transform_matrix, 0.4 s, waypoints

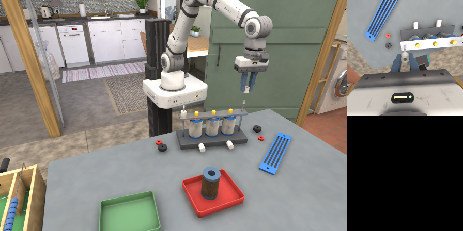R 613 44 238, 0 -1 -100, -31 -95 1, 21. Camera 1187 -577 583, -76 40 -51, 46 89 0
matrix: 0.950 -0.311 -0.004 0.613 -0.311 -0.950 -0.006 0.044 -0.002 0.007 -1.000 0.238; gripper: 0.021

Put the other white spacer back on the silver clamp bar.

matrix: 0.950 -0.313 -0.004 0.613 -0.313 -0.950 -0.007 0.045 -0.001 0.007 -1.000 0.201; gripper: 0.000
